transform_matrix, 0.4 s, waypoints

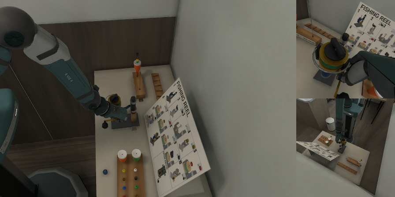R 516 159 102, -14 24 -96, 98 -10 -17, 8, tips 22 32 125, 21 59 126, 4 50 122. Base. Camera 556 -442 973, 11 63 -77, 99 -12 4
matrix: 0.136 0.980 -0.144 0.516 0.966 -0.099 0.241 0.159 0.222 -0.172 -0.960 0.102; gripper: 0.008; thumb: 0.022 0.032 0.125; index: 0.021 0.059 0.126; middle: 0.004 0.050 0.122
base: 0.000 0.000 0.000

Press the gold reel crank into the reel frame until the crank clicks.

matrix: 0.138 0.980 -0.144 0.516 0.966 -0.101 0.236 0.156 0.217 -0.172 -0.961 0.102; gripper: 0.037; thumb: 0.037 0.009 0.121; index: 0.020 0.074 0.125; middle: 0.004 0.049 0.121
base: 0.000 0.000 -0.001
